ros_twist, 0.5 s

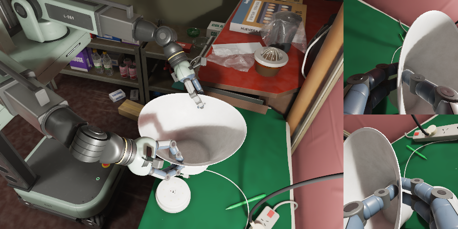R 708 -250 216, 66 41 -62, -3 -82 -58, 0, tips 0 -12 144, 12 3 144, -12 3 144. L 720 -10 216, 62 -46 -63, -4 -82 57, 0, tips 0 9 145, 12 -6 146, -12 -4 145. Camera 793 -595 769, -20 67 -72, 96 28 0

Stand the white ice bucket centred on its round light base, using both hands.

right_twist: {linear: {x: -0.037, y: -0.169, z: -0.020}, angular: {x: 0.00, y: 0.01, z: -0.03}}
right_gripper: {position: 0.000}
right_thumb: {thumb_x: 0.000, thumb_y: 0.000, thumb_z: 0.000}
right_index: {index_x: 0.000, index_y: 0.000, index_z: 0.000}
right_middle: {middle_x: 0.000, middle_y: 0.000, middle_z: 0.000}
left_twist: {linear: {x: -0.029, y: -0.169, z: -0.018}, angular: {x: -0.01, y: 0.00, z: -0.03}}
left_gripper: {position: 0.000}
left_thumb: {thumb_x: 0.000, thumb_y: 0.000, thumb_z: 0.000}
left_index: {index_x: 0.000, index_y: 0.000, index_z: 0.000}
left_middle: {middle_x: 0.000, middle_y: 0.003, middle_z: -0.001}
